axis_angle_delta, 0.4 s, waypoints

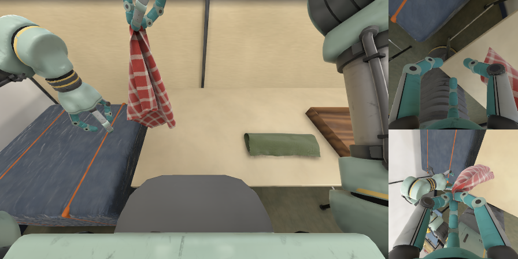R 466 130 463, -1 56 -83, -31 -79 -53, 3, tips 0 -8 147, 8 5 147, -8 6 147. L 397 309 199, 1 -5 -100, 99 -13 1, 47, tips 0 31 146, 27 -16 146, -28 -16 146. Base. Head 0 50. Camera 102 4 528, 64 0 -77, 0 -100 0

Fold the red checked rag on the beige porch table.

right position: 0.2 -7.6 -4.6; rotation: -0.01 -0.57 0.82 23.3; gripper: 0.0; thumb: 0.0 1.3 -0.7; index: -1.7 -0.9 -1.0; middle: 1.6 -1.0 -1.0
left position: 0.5 0.1 -3.2; rotation: 0.31 0.08 0.95 8.0; gripper: 4.7; thumb: 0.0 0.0 0.0; index: 0.0 0.0 0.0; middle: 0.0 0.0 0.0
base: 0.0 0.0 0.0
